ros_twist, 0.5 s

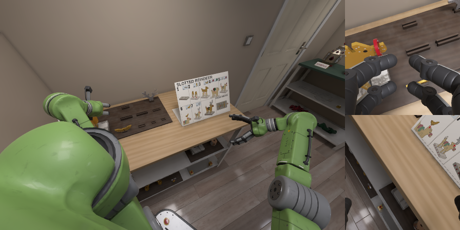R 624 -12 141, -9 78 -62, 89 34 29, 126, tips 18 -74 147, 18 74 147, -18 74 147, -18 -74 147. L 292 591 246, 53 49 -69, 60 -79 -11, 13, tips 19 14 147, 18 -14 147, -18 -15 147, -18 14 147. Base. Head 33 45. Camera 102 45 663, 59 38 -71, 54 -84 0

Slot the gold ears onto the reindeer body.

right_twist: {linear: {x: 0.000, y: 0.000, z: 0.000}, angular: {x: 0.00, y: 0.00, z: 0.00}}
right_gripper: {position: 0.126}
right_thumb: {thumb_x: 0.000, thumb_y: 0.000, thumb_z: 0.000}
right_index: {index_x: 0.000, index_y: 0.000, index_z: 0.000}
right_middle: {middle_x: 0.000, middle_y: 0.000, middle_z: 0.000}
right_ring: {ring_x: 0.000, ring_y: 0.000, ring_z: 0.000}
left_twist: {linear: {x: 0.012, y: -0.048, z: -0.062}, angular: {x: -0.05, y: 0.27, z: -0.53}}
left_gripper: {position: 0.012}
left_thumb: {thumb_x: 0.000, thumb_y: 0.000, thumb_z: 0.000}
left_index: {index_x: 0.000, index_y: 0.000, index_z: 0.000}
left_middle: {middle_x: 0.000, middle_y: 0.000, middle_z: 0.000}
left_ring: {ring_x: 0.000, ring_y: 0.000, ring_z: 0.000}
cmd_vel: {linear: {x: 0.000, y: 0.000}, angular: {z: 0.000}}
head: {pan: 0.00, tilt: 0.00}
